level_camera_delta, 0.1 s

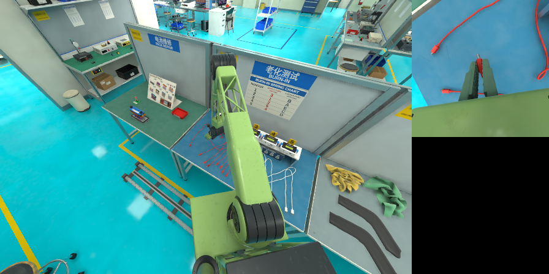R 8 1013 787, -35 87 36, 73 1 69, 11. Base. Head -10 52. Camera 1088, 0 79 62, 100 0 0

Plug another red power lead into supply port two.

R534503523500532499489 B500500500
